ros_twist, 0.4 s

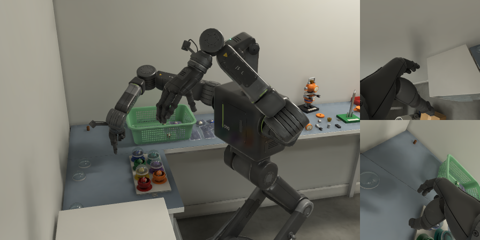R 438 -425 96, -1 0 -100, -35 -94 0, 68, tips 14 5 124, 24 88 126, 6 88 125, -10 41 66, -21 39 59. L 484 198 516, 0 0 -100, -100 0 0, 96, tips 15 12 123, 21 -106 124, 4 -106 125, -13 -107 122, -28 -104 102. Base. Camera 1013 1034 952, -49 -76 -42, -84 54 0

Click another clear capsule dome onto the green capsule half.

right_twist: {linear: {x: 0.203, y: -0.117, z: -0.015}, angular: {x: 0.01, y: 0.01, z: 0.59}}
right_gripper: {position: 0.068}
right_thumb: {thumb_x: 0.000, thumb_y: 0.000, thumb_z: 0.000}
right_index: {index_x: 0.000, index_y: 0.000, index_z: 0.000}
right_middle: {middle_x: 0.000, middle_y: 0.000, middle_z: 0.000}
right_ring: {ring_x: 0.000, ring_y: 0.000, ring_z: 0.000}
right_little: {little_x: 0.000, little_y: 0.000, little_z: 0.000}
left_twist: {linear: {x: 0.000, y: 0.000, z: 0.000}, angular: {x: 0.00, y: 0.00, z: 0.00}}
left_gripper: {position: 0.096}
left_thumb: {thumb_x: 0.000, thumb_y: 0.000, thumb_z: 0.000}
left_index: {index_x: 0.000, index_y: 0.000, index_z: 0.000}
left_middle: {middle_x: 0.000, middle_y: 0.000, middle_z: 0.000}
left_ring: {ring_x: 0.000, ring_y: 0.000, ring_z: 0.000}
left_little: {little_x: 0.000, little_y: 0.000, little_z: 0.000}
cmd_vel: {linear: {x: 0.000, y: 0.000}, angular: {z: 0.000}}
